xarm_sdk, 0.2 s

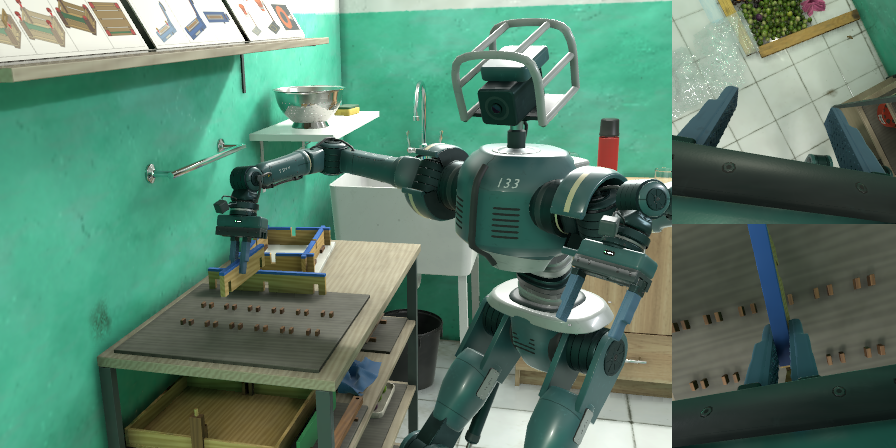R 490 -416 142, 30 22 -93, 60 -80 0, 11. L 339 416 228, 55 -1 -83, -2 -100 1, 84. Base. Camera 1273 1058 681, -57 -78 -26, -80 59 -3
right.set_servo_cartesian([490.4, -415.5, 142.1, 179.7, -21.6, 36.8])
right.set_gripper_position(88)
left.set_servo_cartesian([339.5, 415.5, 227.8, 179.5, -33.7, -0.6])
left.set_gripper_position(651)
base.move(0.0, 0.0, 0.0)

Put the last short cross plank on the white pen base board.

right.set_servo_cartesian([456.1, -449.6, 153.4, 179.8, -21.6, 27.9])
right.set_gripper_position(2)
left.set_servo_cartesian([339.2, 415.1, 228.0, 179.5, -33.7, -0.6])
